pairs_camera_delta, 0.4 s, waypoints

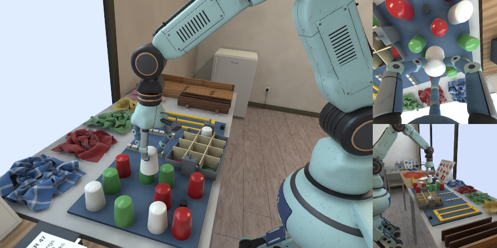R -105 75 610, -8 88 47, -92 11 -38, 39, tips 0 -27 146, 24 14 146, -24 14 146. Base. Camera 1331, 8 -88 -47

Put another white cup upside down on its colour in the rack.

position x=+84 y=-53 z=+57 rotation rx=+2.0 ry=-21.6 rz=-11.7 grip=-15 thumb thumb_x=+0 thumb_y=+7 thumb_z=-2 index index_x=-10 index_y=-6 index_z=-4 middle middle_x=+9 middle_y=-5 middle_z=-3 | base forward=+0 left=+0 turn_left=+0.0
